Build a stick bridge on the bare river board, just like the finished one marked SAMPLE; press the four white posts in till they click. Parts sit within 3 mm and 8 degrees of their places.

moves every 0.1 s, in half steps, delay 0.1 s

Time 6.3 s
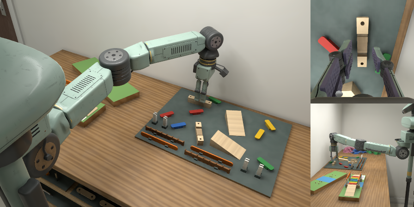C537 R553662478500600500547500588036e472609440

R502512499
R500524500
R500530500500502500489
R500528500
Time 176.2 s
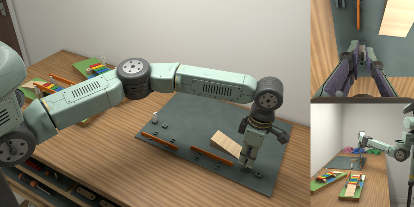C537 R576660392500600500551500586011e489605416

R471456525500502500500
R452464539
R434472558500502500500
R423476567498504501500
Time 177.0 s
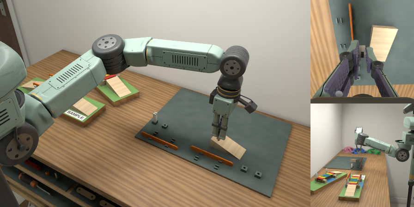C537 R554648411501600500555499584011e467597438

R410494576500508503500
R411494578500508503500
R411496578498510501500
R410494579498510501500e404510539
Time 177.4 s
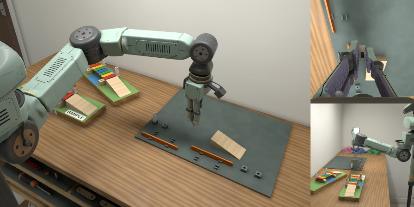C537 R535646427501600500559499580011e448596450

R410494576500508503500
R411494578500508503500
R413494576501508502500
R413494576500508500500
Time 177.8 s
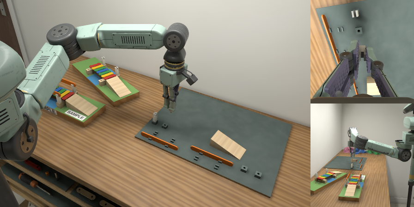C537 R517645443500600500564500576011e428597457

R411494575500508500500
R408494577498510501500
R413494576500510503500
R411494578501508502500
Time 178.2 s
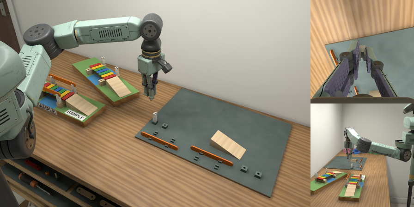C537 R498644458501600500569499572011e409599459

R411494578501508502500e422492486
R410494576500508500500e425482481
R410492579500508500500e432486480
R410494579501508502500
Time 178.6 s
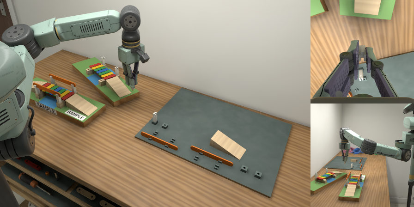C537 R480642474500600500573500568011e393598456

R411496578501508502500
R410498576501508502500
R414502572
R422510568500504500500
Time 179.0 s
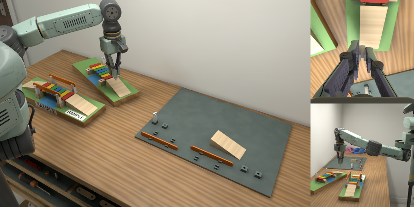C537 R462641490501600500577500564011e381599453

R435518557
R449526545
R468532528501500502500
R483536514
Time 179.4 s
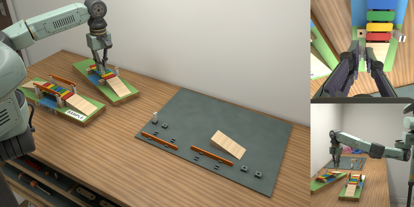C537 R448645502501600500578500562011e375602451

R494530505
R498522501
hold
R502504499
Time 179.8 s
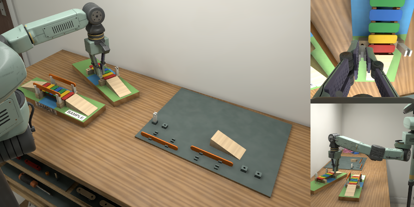C537 R445651504500600500578500562011e374605451

hold
R500500500
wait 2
R500502500
R498504501
R498510501
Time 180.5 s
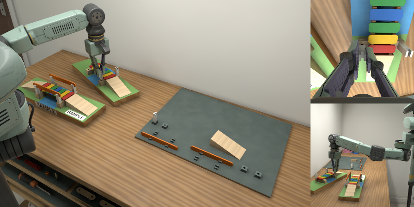C537 R445651504500600500578500562011e373605451

R500514500
R500518500
R500518500
R500512500
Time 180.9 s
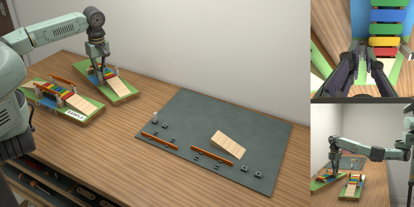C537 R445654504500600500578500562011e373607452

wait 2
R500506500
R500504500500500500515
R500502500500500500513
hold
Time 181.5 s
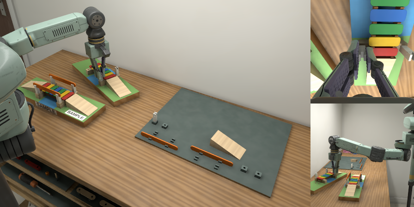C537 R445654504500600500578500562011e373607451

hold
hold
hold
R501498502
R500486500
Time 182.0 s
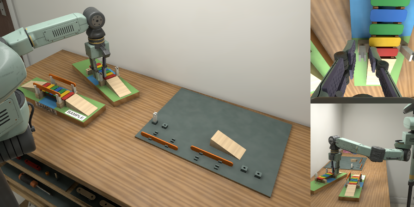C537 R445654504500600500578500562024e373607451

R500470500
R502454499
R508448493500500500504
R521454479
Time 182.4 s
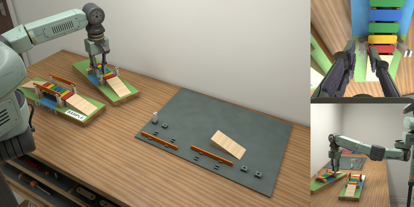C537 R445649504500600500578500562024e374604451

R539468463500498500500
R559484443500492500500
R573494431500488500500
R580504422498484501500
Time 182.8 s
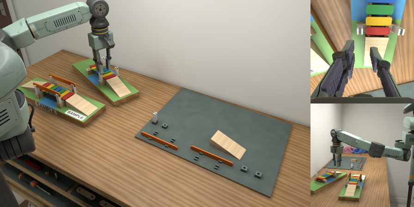C537 R453642497500600501577499564028e377600452

R586508419498484501500
R588512418499482498500
R583512419499482498500
R585512418499482498500
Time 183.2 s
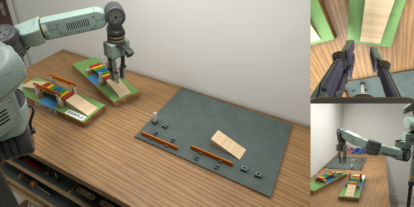C537 R470643481500600501569500572028e385598454

R588512418500482500500
R583512419500482500500
R585516418499482498500
R579522426499486498500
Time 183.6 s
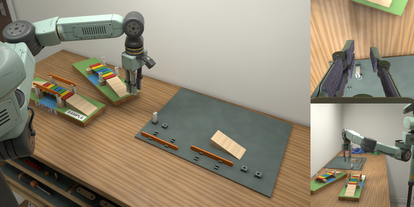C537 R488646464499600501559500581028e398595457

R574526430499488498500
R555530447
R538530464
R518526484500498500500
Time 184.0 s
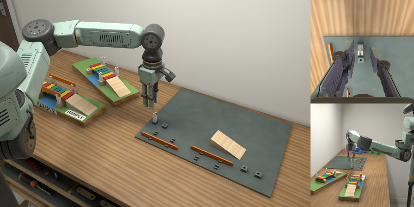C537 R502651450500600500552500585028e412595458

R506518495
hold
R502504499
hold
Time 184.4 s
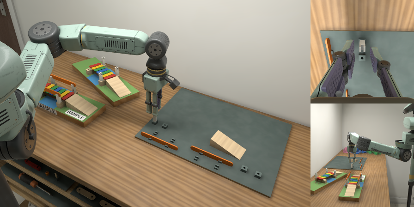C537 R505655447499600500551500586028e415596458

hold
R498506501
R500514500499498498500
R500528500
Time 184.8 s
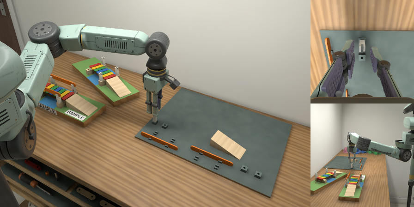C537 R505655447500600500551500586028e415596458

R500538500500498500489
R500534500
R500520500
R500508500
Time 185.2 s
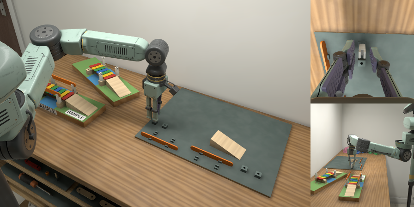C537 R505662447500600500550500587024e415599459

hold
R500500500
R500500500500500500483
hold
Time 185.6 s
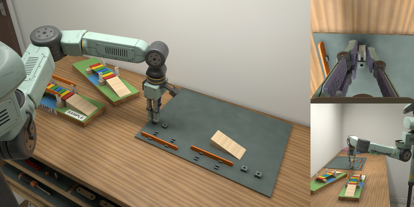C537 R505663447500600500550500587017e415600459

hold
hold
hold
hold
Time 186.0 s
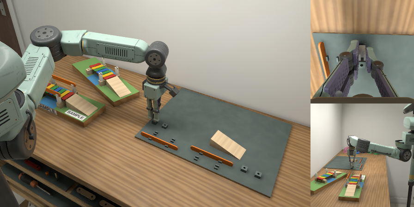C537 R505663447500600500550500587011e415600459

hold
hold
R500486500
R500472500
R495456504
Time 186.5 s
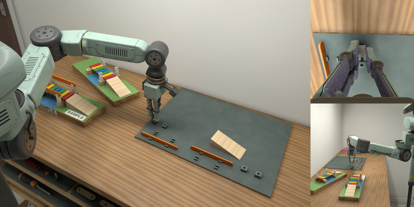C537 R505662447500600500550500587011e415600459

R491448508
R482448519500502500500
R472454529
R459460544500504500500
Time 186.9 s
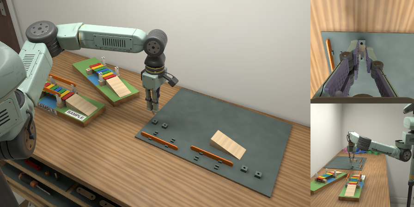C537 R503652449500600500550500586011e413595458

R447464554500506500500
R436468566500508500500
R427472574501510502500
R424478580501512502500
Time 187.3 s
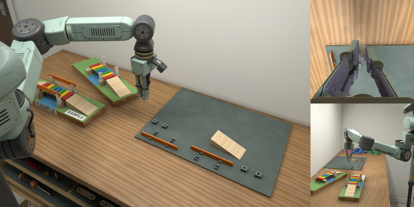C537 R493645460501600500554500584011e403594457

R422484578500512500500
R424486580500512500500
R422486578501512502500
R424486580501512502500
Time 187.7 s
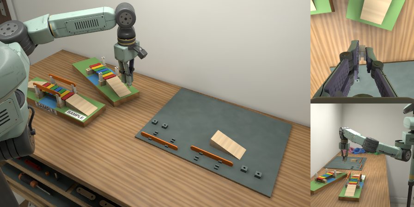C537 R477641476501600500561500579011e390595455

R422486581501512502500
R422486581500512500500
R422486578501512502500
R422484578501512502500
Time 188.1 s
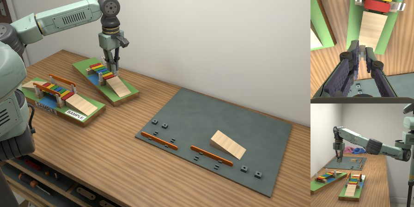C537 R461638493501600500568500574011e382597453

R421486580501512502500
R425490579501510502500
R427496577501510502500
R433504569501510502500
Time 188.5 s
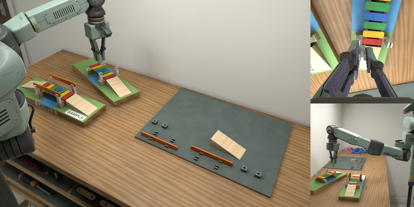C537 R445635509500600500573500568011e379597452

R441512560501508502500
R453520549501506502500
R460528543
R471542533502502499500
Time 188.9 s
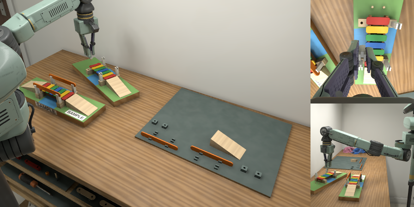C537 R432637522500600499577500563011e380599452

R475552527502502499500
R485552516
R494544508
R500530503
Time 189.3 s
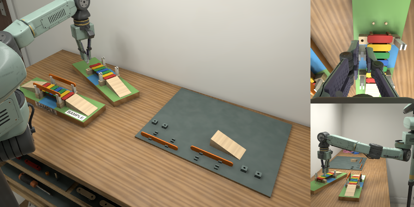C537 R427646527500600500578500562011e379604453

R500520500
R499510498
hold
hold
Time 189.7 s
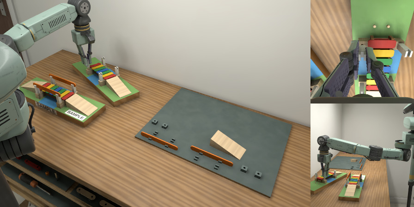C537 R427651528500600500578500562011e378606453

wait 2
R503502500
R503504500
R500510500
R500514500
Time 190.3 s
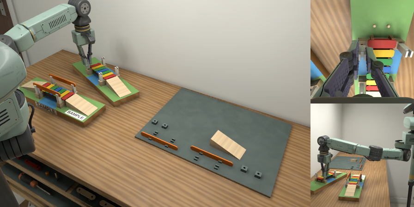C537 R427652528500600500578500562011e378606453

R500518500
R500518500
R500514500
hold
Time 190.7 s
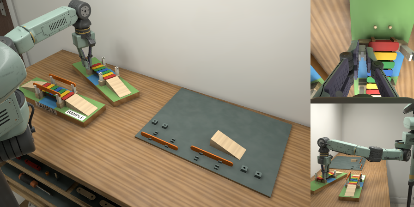C537 R427654528500600500578499562011e377608454

hold
R500506500
R500502500500500500514
R500502500500500500513
hold
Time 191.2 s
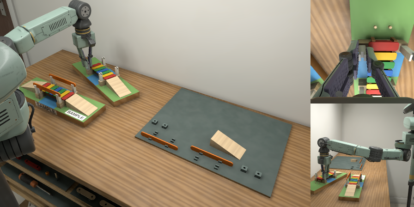C537 R427655528500600500578500562015e377608453

hold
R500496500
R500486500
R500472500
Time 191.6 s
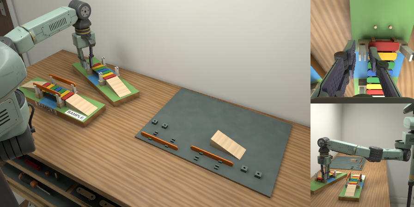C537 R427654528500600500578500562024e377608453

R502456499
R505446496500500500491
R511448485
R520460472
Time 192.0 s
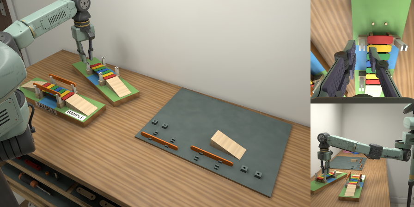C537 R428645527500600500578499562022e378604453

R534474457
R545484442500498500500
R559492427500496500500e485484489
R564498418499492498500e489472488
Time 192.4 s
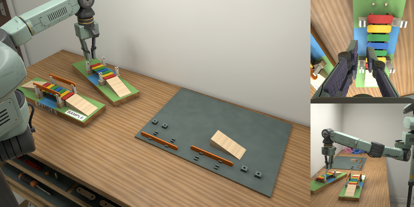C537 R435640517500600501578499563015e377600452

R567506412497490500500
R567512412497490500500
R571516411499492498500
R571516411499490498500
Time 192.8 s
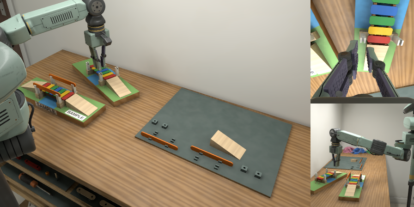C537 R449641499500600501573499568015e375596450

R568514414499490498500
R570514413497490500500
R570514413497490500500
R570514415499490498500e536506517
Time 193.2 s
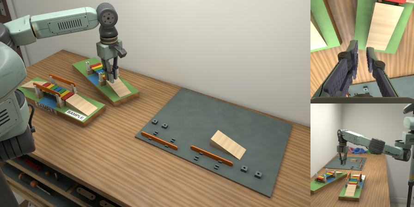C537 R463644481500600500568500573015e378595450

R570514413500490500500e543506519
R570514410500490500500
R570514413499490498500
R568514414499492498500
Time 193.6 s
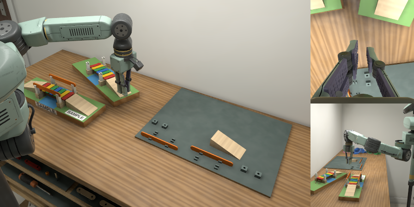C537 R477647463500600501563499578015e387594454

R568516414497492500500
R570516413499490498500
R570514413499490498500
R568514411500490500500
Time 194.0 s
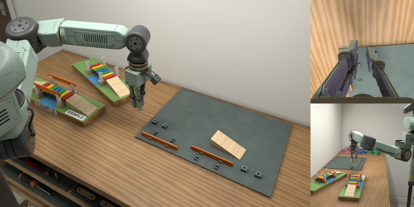C537 R491651445500600500557500582015e400592456

R567518412500492500500
R567524415499494498500e589512502
R562530422499494498500e584520501
R553532436
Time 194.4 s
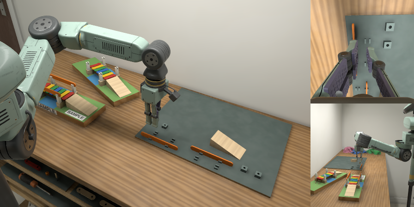C537 R505655427500600500553500585015e418591456

R539532453
R523530469
R511526485
R505520493
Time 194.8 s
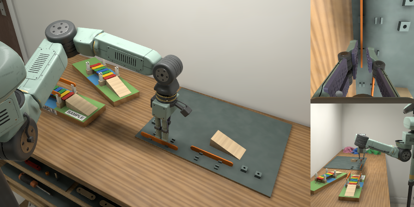C537 R512661418500600500552500585015e430594455

hold
hold
hold
hold
R500506503
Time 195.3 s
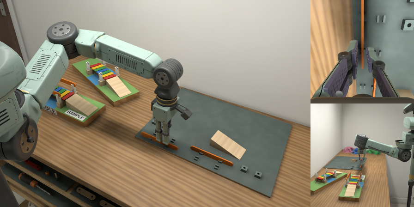C537 R513663418500600500552500585015e431595456

R500512503
R500516500
R500516500500500500494
R500516500
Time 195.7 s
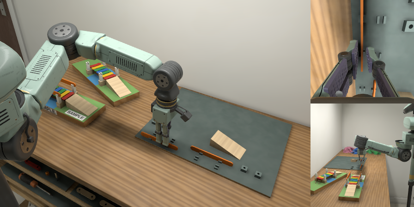C537 R513665418500600500552500585015e431596456

R500512500
R500508500
hold
hold
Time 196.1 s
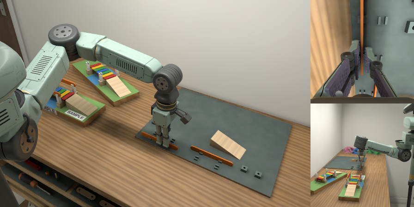C537 R513668418500600500552500585009e431597456

R500500500500500500491
hold
hold
hold
hold
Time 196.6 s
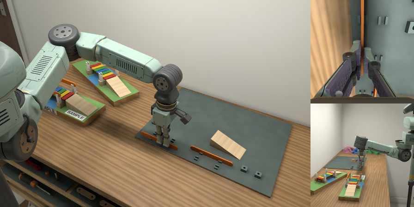C537 R513668418500600500552500585004e431597456

hold
hold
hold
R500486500
R500470500
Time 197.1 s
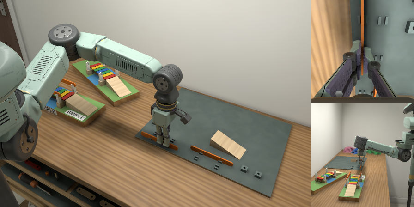C537 R513668418500600500552500585003e431597456

R497458505
R489452512
R477454528
R466456543500502500500
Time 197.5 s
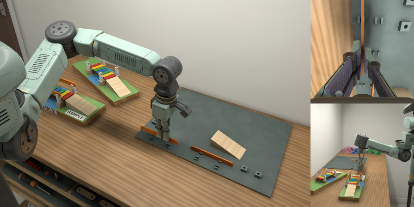C537 R512660420500600500552500585003e429594456

R452460563500504500500
R441464575498508501500
R436470582500510503500
R433476585501510502500
